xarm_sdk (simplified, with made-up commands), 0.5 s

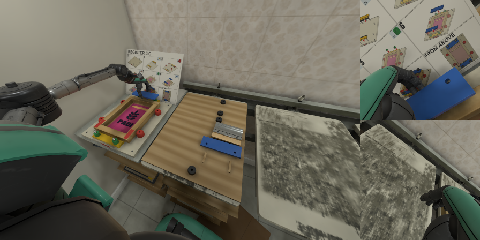R 443 -333 955, 2 -2 -100, 100 -1 2, 96, tips 15 -12 123, 21 106 124, 4 106 125, -13 107 122, -28 104 102. L 563 600 880, 3 1 -100, -99 -12 -3, 48, tips 15 -15 124, 24 -78 125, 6 -79 125, -10 -43 56, -22 -42 51. Base. Head 30 38. Camera 120 72 1286, 60 38 -71, 50 -87 -5
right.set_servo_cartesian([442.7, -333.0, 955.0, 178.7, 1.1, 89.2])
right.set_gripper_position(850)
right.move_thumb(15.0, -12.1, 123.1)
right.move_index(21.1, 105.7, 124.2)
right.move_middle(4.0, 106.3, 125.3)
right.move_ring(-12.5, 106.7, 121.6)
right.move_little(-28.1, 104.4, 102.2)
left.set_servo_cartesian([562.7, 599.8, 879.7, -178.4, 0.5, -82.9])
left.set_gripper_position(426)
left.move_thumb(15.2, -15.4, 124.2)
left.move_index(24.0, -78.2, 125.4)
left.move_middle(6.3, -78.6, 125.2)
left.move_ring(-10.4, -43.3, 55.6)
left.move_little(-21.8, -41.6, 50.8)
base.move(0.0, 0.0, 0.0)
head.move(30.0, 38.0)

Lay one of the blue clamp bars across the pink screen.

right.move_thumb(14.9, -12.0, 123.1)
left.set_servo_cartesian([562.7, 600.4, 867.4, -180.1, 0.8, -82.8])
left.set_gripper_position(294)
left.move_thumb(17.0, -44.4, 117.4)
left.move_index(22.6, -62.9, 122.6)
left.move_middle(6.2, -63.2, 121.2)
left.move_ring(-10.1, -42.7, 55.7)
left.move_little(-21.3, -41.1, 51.7)
base.move(-0.1, -0.1, 0.0)
head.move(30.1, 38.0)
